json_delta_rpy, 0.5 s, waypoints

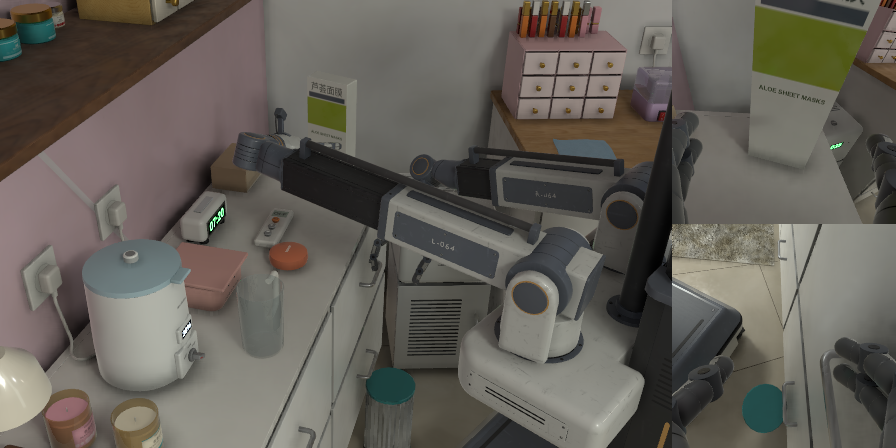R 484 12 196, -19 65 -73, 87 46 19, 79, tips 0 -49 146, 12 47 147, -12 47 147. L 734 50 444, 28 -90 -33, -93 -34 12, 126, tips 0 75 145, 12 -74 147, -12 -74 147. Camera -381 1148 1182, 58 -63 -52, -73 -68 1

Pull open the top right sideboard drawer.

{"right": {"position": {"x": 0.9, "y": 0.9, "z": -3.5}, "rotation": {"roll": 0.0, "pitch": 0.0, "yaw": -0.1}, "thumb": {"thumb_x": 0.0, "thumb_y": -0.2, "thumb_z": 0.2}, "index": {"index_x": 0.0, "index_y": 0.4, "index_z": 0.0}, "middle": {"middle_x": 0.0, "middle_y": 0.4, "middle_z": 0.0}}, "left": {"position": {"x": 19.6, "y": -43.6, "z": -9.5}, "rotation": {"roll": -7.1, "pitch": -9.5, "yaw": -8.7}}}
